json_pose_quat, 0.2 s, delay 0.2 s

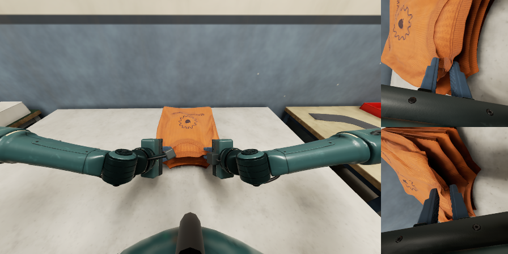R 431 -64 881, 70 36 -61, -65 -2 -76, 19. L 433 84 883, 72 -34 -61, -65 0 -76, 20. Base. Head 0 38. Camera 116 0 1251, 79 0 -61, 0 -100 0
{"right": {"position": [0.431, -0.064, 0.881], "rotation": [0.403, -0.691, 0.574, -0.175], "gripper": 0.019}, "left": {"position": [0.433, 0.084, 0.883], "rotation": [0.182, -0.582, 0.682, -0.403], "gripper": 0.020}, "base": [0.000, 0.000, 0.000], "head": [-0.002, 0.662]}

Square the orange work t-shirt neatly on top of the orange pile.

{"right": {"position": [0.400, -0.073, 0.890], "rotation": [0.363, -0.700, 0.598, -0.141], "gripper": 0.024}, "left": {"position": [0.401, 0.091, 0.891], "rotation": [0.155, -0.608, 0.687, -0.367], "gripper": 0.026}}
